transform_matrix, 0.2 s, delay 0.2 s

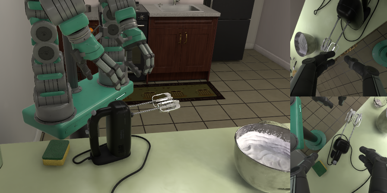R 455 -354 280, 13 40 -91, 99 -9 10, 104, tips 0 -61 146, 12 60 147, -12 60 147. L 473 -166 246, 47 -16 -87, -88 3 -48, 22, tips 0 22 145, 12 -17 146, -12 -17 146. Camera 925 -913 612, -45 76 -47, 85 52 3
right matrix: 0.044 0.990 0.130 0.455 0.914 -0.093 0.395 -0.354 0.404 0.102 -0.909 0.280; gripper: 0.104; thumb: 0.000 -0.061 0.146; index: 0.012 0.060 0.147; middle: -0.012 0.060 0.147
left matrix: -0.098 -0.875 0.474 0.473 -0.987 0.026 -0.155 -0.166 0.124 -0.483 -0.867 0.246; gripper: 0.022; thumb: 0.000 0.022 0.145; index: 0.012 -0.017 0.146; middle: -0.012 -0.017 0.146

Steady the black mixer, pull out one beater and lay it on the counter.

right matrix: 0.297 0.928 0.224 0.471 0.815 -0.368 0.447 -0.346 0.498 0.050 -0.866 0.261; thumb: 0.000 -0.062 0.146; index: 0.012 0.060 0.146; middle: -0.012 0.060 0.146
left matrix: -0.370 -0.768 0.523 0.481 -0.927 0.268 -0.263 -0.187 0.062 -0.582 -0.811 0.237; gripper: 0.021; thumb: 0.000 0.021 0.145; index: 0.012 -0.018 0.146; middle: -0.012 -0.018 0.146
